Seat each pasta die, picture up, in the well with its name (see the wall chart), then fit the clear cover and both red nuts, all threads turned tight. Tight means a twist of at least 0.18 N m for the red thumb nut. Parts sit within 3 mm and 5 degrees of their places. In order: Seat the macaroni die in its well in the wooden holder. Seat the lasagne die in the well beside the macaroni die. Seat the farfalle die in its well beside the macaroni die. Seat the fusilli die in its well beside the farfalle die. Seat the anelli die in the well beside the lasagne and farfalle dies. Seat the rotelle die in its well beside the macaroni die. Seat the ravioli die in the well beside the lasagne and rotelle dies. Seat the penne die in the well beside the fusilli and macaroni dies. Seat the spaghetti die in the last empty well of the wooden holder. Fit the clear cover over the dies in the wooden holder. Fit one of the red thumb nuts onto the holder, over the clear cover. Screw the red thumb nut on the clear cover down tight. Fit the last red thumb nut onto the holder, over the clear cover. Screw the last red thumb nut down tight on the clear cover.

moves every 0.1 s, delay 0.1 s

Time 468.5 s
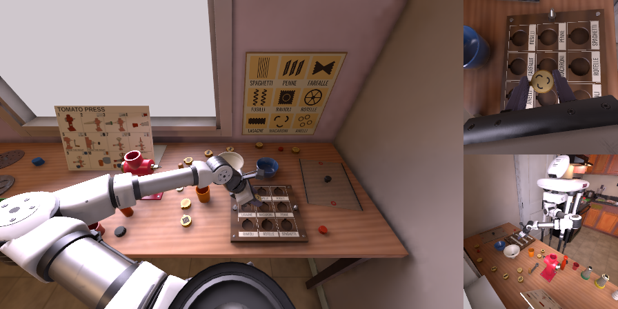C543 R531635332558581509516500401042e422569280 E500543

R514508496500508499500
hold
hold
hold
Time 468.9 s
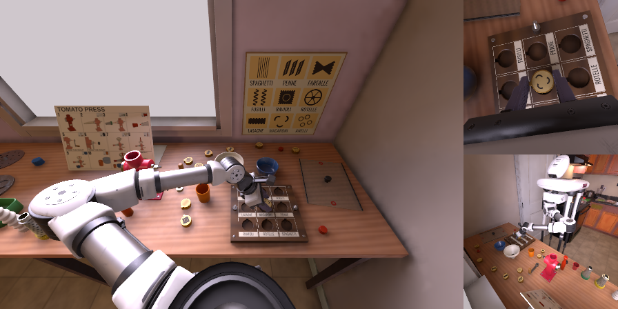C543 R539639330559581500501500400042e426574288 E500543

R498501501500501500500
R497502502
R497504502
R499506501
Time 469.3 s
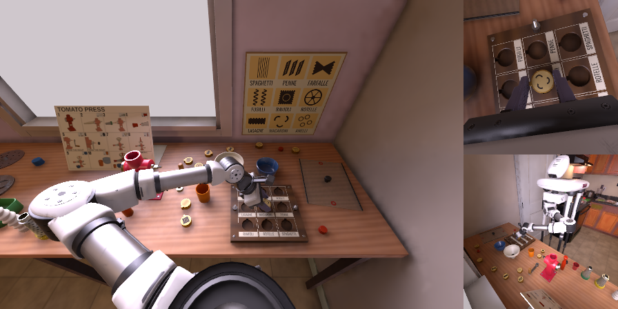C543 R538639330559581500500500400042e426575288 E500543

R500507500
R500507500
R499507500
R499507500
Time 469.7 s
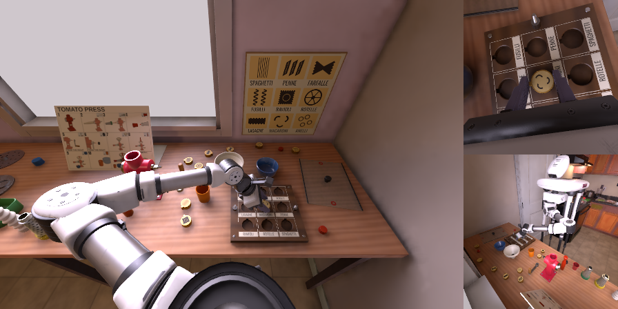C543 R538642331559581500500500400042e426576288 E500543

hold
R499502500
hold
hold
R500502500500500501510
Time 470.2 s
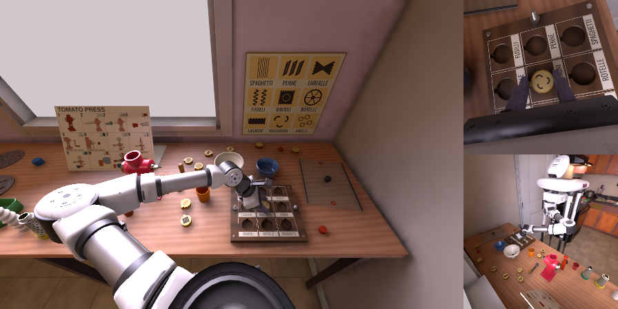C543 R538644331560580500500500400042e426577288 E500543

hold
hold
hold
hold
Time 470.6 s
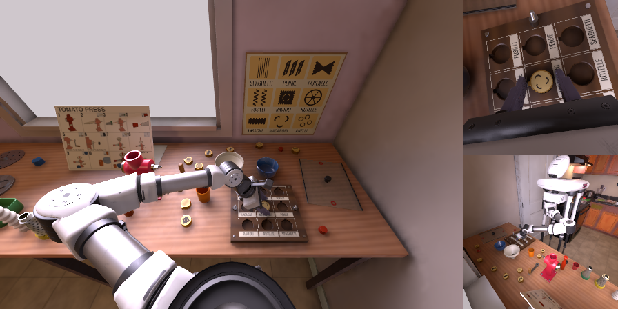C543 R538644331559581500500500400052e426577289 E500543

hold
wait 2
R500493502
R499483503500499500500
R497475508500496499500
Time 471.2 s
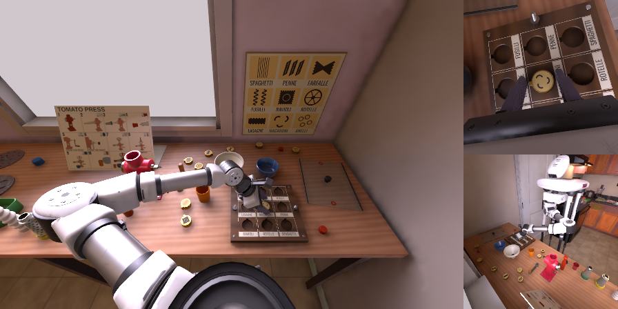C543 R538642331559581500500500400052e426576288 E500543

R493473516500491499505
R487472533500482498500
R481471548500474498500
R477474555500469498500
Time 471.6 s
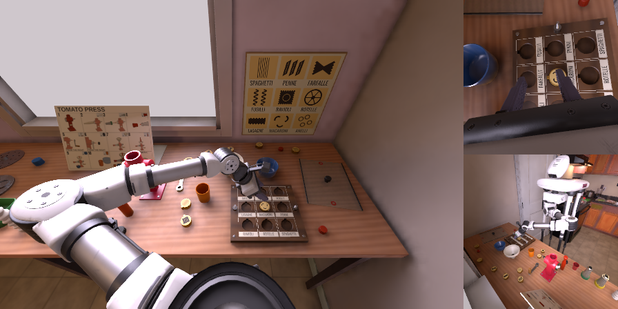C543 R534630341559580511519500402052e425570286 E500543

R476478556501468499500
R475484555502468499500
R475488555502468499500
R474493555502468499500
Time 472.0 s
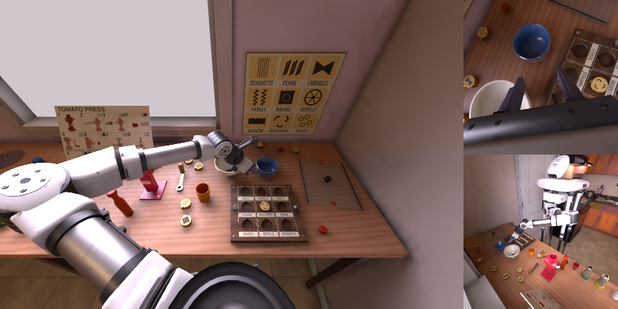C543 R524622364550578538560500420057e426558285 E500543

R474496555502469499500
R473502554502469500500
R474507552502468500500
R474514550502468500500
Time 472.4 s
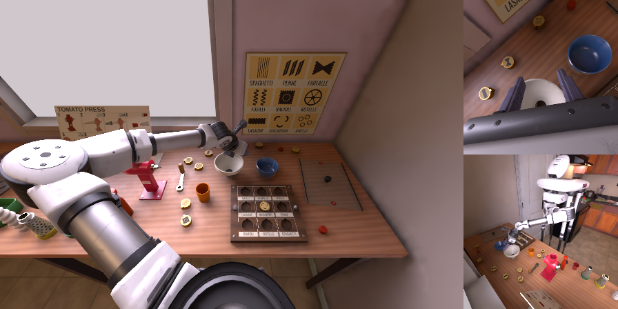C543 R513621386529577557589500454057e432551291 E500543

R475520546503470500500
R481521534502477500500
R489519520501486501500
R495511508501493501500
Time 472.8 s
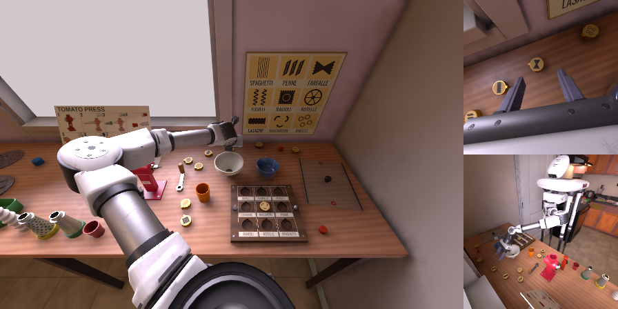C543 R504628403507575565600499490057e439558302 E500543

hold
hold
hold
R495496501499503500500
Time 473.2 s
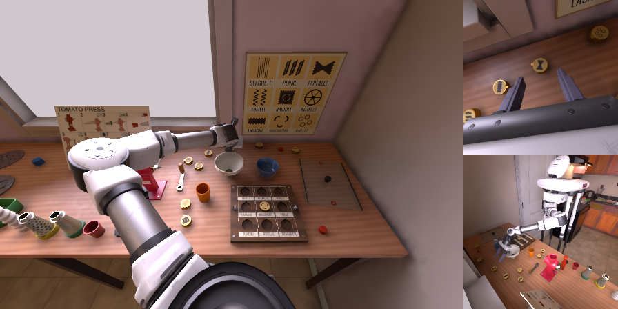C543 R503630404504575566600500494057e440560304 E500543

R488492503498506500500
R479492505497513501500
R474495505496521501500e491488485
R471497506495525501500
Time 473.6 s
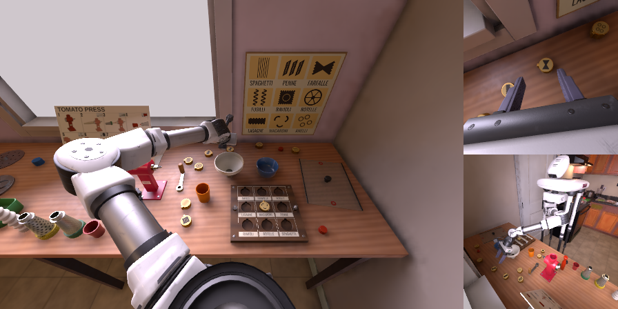C543 R498627406512577563598501481057e438558301 E500543

R470498507496525501500
R472502507496526501500e486539494
R471508507495528502500e493548503
R472515505495531503500
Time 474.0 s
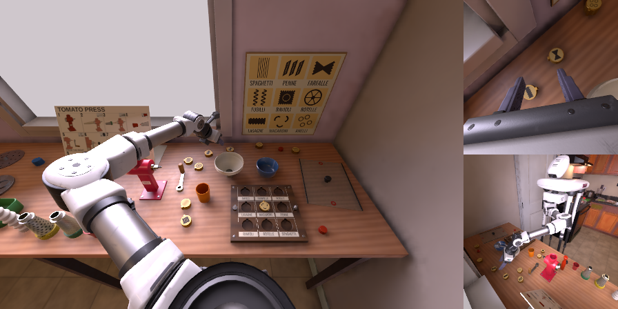C543 R485627409531581550585500447057e433564297 E500543

R477523503496532504500
R483528502497529504500
R490530501498521503500
R496526501499513502500
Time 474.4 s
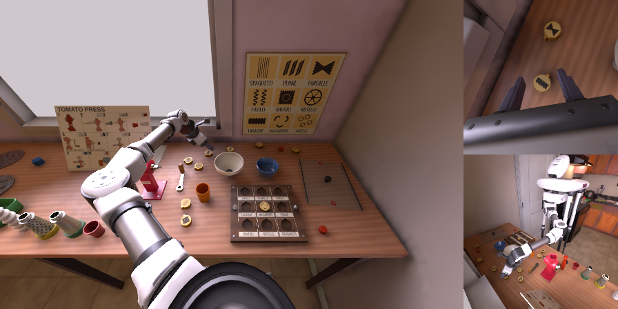C543 R476637410544585529556500417057e436580303 E500543

R499515500500506502500
R500504500500502501500
hold
hold
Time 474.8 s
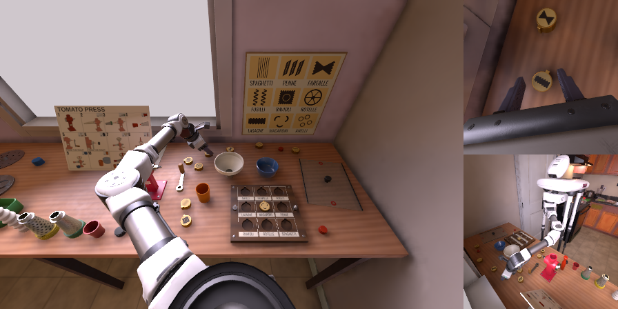C543 R475642410545586525549500413057e439584306 E500543

R499506501
R499511501
R500512501
R500509501
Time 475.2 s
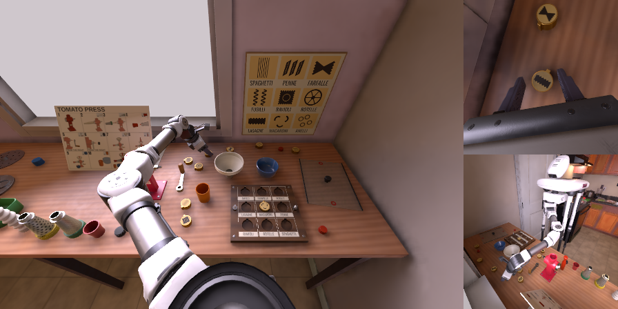C543 R475645410545586525549500413057e439585306 E500543

R500505500
hold
hold
R500500500500500500471
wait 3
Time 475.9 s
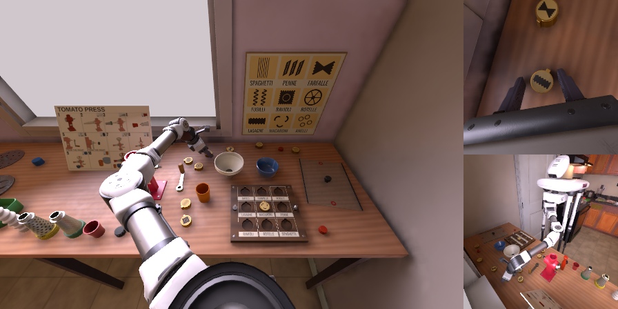C543 R475647411545586525549500413057e440587306 E500543

hold
hold
hold
hold
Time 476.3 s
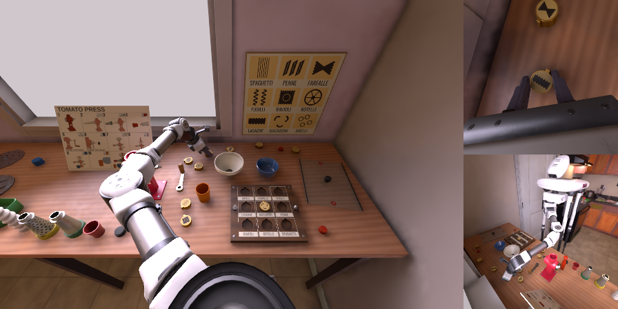C543 R475647411545586525549500413038e440587306 E500543

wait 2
R500491500
R500482500
R501472497500497500500
R503466491500493500500
R508459481500485500500
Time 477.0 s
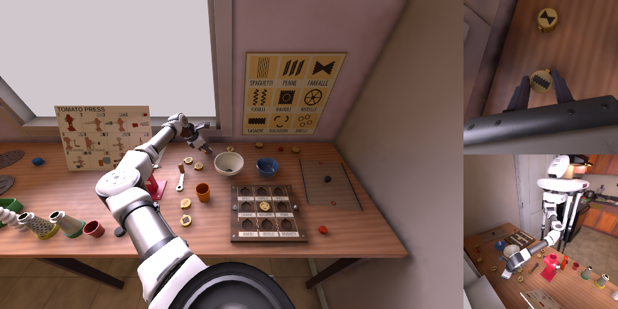C543 R475641410545586526550500414038e438583305 E500543

R513456470500477500500
R517460462501472500500
R519467458500471500500
R522476455500471499500
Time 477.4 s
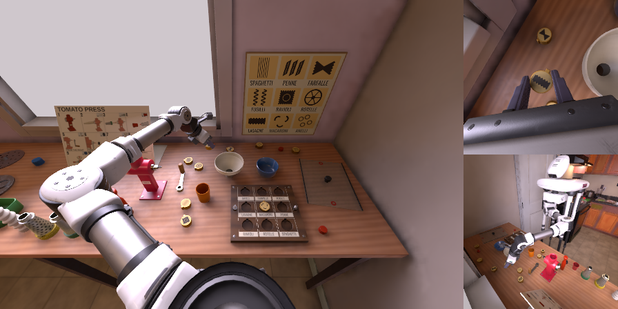C543 R480623399534586538573501432038e429567292 E500543

R524484453500471499500e498458472
R526490451499470499500e496482480
R528494451499470499500e496499490
R528498451500470500500e497509501
